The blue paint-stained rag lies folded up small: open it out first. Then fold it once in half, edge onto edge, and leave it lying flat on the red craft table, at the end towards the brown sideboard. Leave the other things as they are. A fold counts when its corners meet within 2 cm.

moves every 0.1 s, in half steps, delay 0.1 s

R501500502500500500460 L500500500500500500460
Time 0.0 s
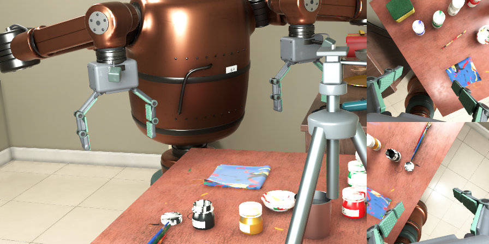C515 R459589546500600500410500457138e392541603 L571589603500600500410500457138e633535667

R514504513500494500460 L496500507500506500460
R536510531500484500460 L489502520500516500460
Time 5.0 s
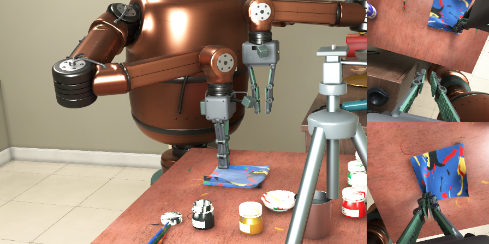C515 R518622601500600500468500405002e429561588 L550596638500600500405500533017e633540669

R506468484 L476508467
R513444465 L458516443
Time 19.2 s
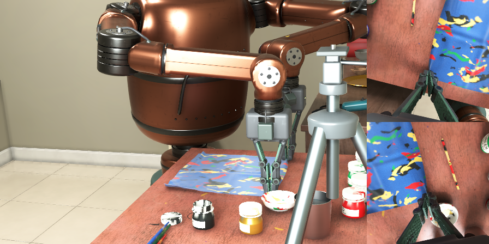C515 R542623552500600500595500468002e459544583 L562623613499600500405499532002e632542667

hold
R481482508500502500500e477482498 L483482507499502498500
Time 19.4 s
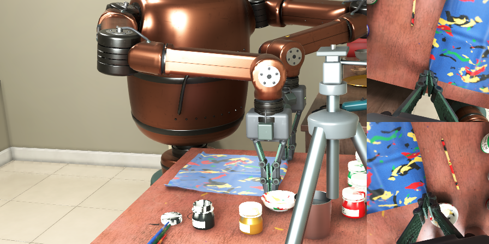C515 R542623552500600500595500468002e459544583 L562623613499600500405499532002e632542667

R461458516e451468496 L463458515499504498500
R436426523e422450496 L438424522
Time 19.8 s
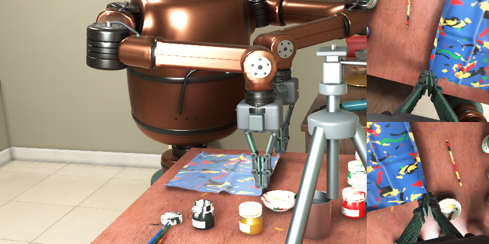C515 R535616554500600499594500467002e453540582 L556616615500600499406500533002e631539665

R408386535e403430510 L410386535
R400392537 L404390536
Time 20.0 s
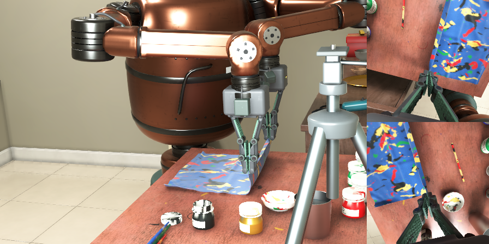C515 R527605558501600499594499466002e440532583 L548605618500600499406501533002e626532661

R391410542 L395404541
R383458542 L388450543
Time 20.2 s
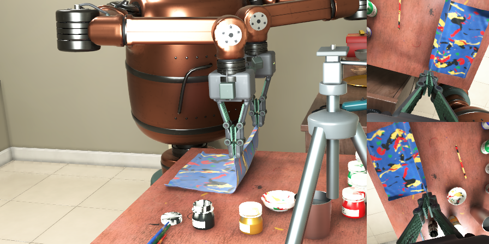C515 R521599560501600499594499466002e436529583 L542598620500600499406501533002e624529659

R383510542 L384500544
R391562540 L391554540
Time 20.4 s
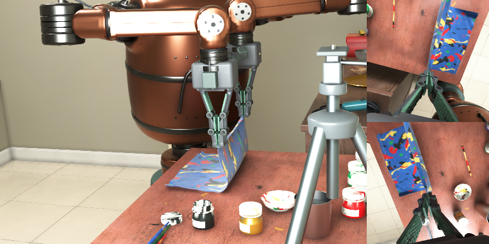C515 R512595563501600499594499466002e427526586 L533594624501600499406501533002e619525655

R402590537 L402584537
R416592533 L419592530
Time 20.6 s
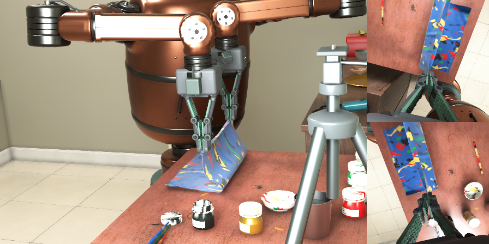C515 R501602567500600500594500466002e414527590 L522600627501600500406501533002e609529647

R431580528 L434582525e447552470
R454550520 L455554517e465534481
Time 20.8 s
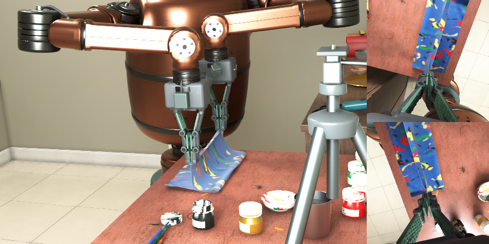C515 R496608569500600500594500466002e411529591 L517606629501600500406501533002e606532646

L476530511e483516490
R491508505
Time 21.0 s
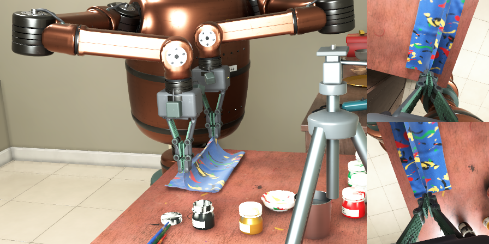C515 R492612570500600500594500466002e407530593 L514610630501600500406501533002e602535644

hold
hold
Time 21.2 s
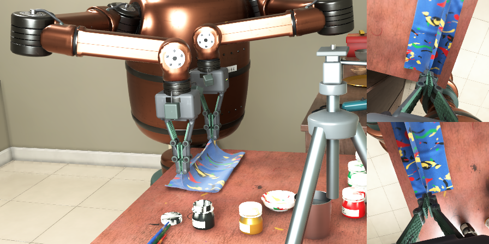C515 R492613571500600500594500466002e406531593 L513611631500600500406500533002e601536643

hold
R504478499 L502470499
R506454498 L504440499
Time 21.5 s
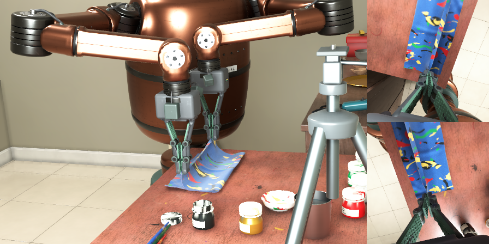C515 R492613571500600500594500466002e406531593 L513611631500600500406500533002e601536643

R508440498e502464501 L504422499
R506444500e502466501 L504428501
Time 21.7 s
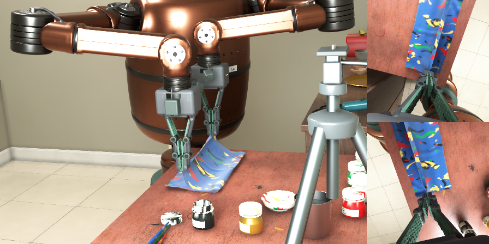C515 R492608570500600500594500466002e406528593 L514604631500600500406500533002e602531643

R504462499e506480498 L502452501
Re504492499 L502474499
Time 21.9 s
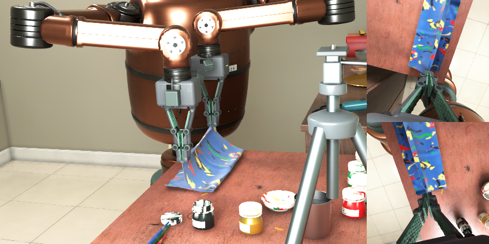C515 R493604570500600500594500466002e407526593 L514600631500600500406500533002e602529644

hold
R500496500
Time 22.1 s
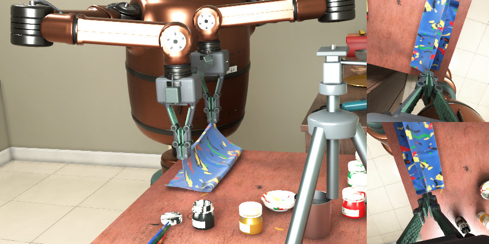C515 R493603570500600500594500466002e407525593 L514598630500600500406500533002e602528644

hold
hold
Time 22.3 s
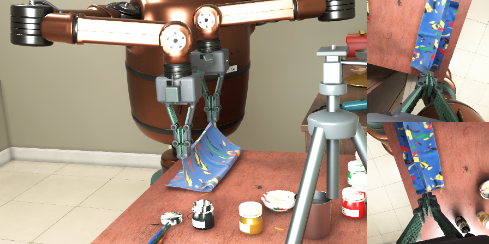C515 R493603570500600500594500466002e407525593 L514598631500600500406500533002e602527644

hold
hold
